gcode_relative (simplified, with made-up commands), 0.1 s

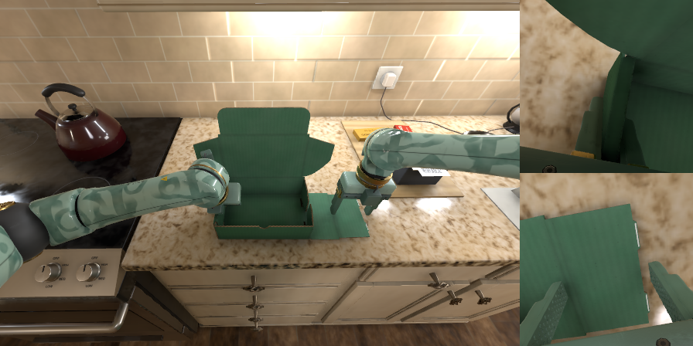R 469 -241 26, 0 5 -100, 1 -100 -5, 82. L 500 100 23, 48 -1 -88, -1 -100 1, 9. Base. Head 0 46. Camera 130 -1 511, 70 0 -72, 0 -100 0

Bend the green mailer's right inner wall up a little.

T1 G91 G1 X0.1 Y-0.2 Z-3.4
T2 G91 G1 X0.0 Y0.0 Z0.0 A0.0 B0.0 C0.0 S4.2
